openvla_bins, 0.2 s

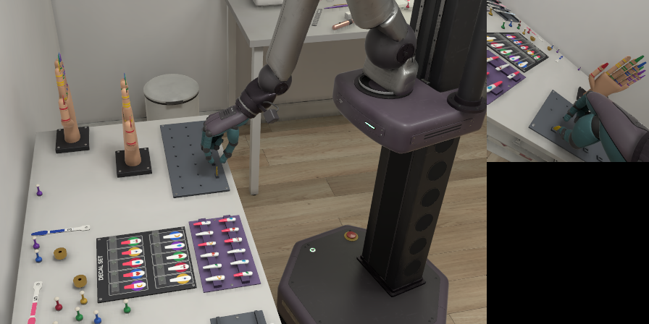R -63 -9 1395, -13 82 56, -97 1 -25, 4, tips 15 33 124, 16 61 125, 6 44 74, -10 40 66, -21 39 59. Base. Camera 1629, 1 -81 -58

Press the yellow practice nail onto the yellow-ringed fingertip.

128 134 132 126 126 127 11 128 128 128 128 128 128 128 128 128 128 128 128 128 128 128 128 128 128
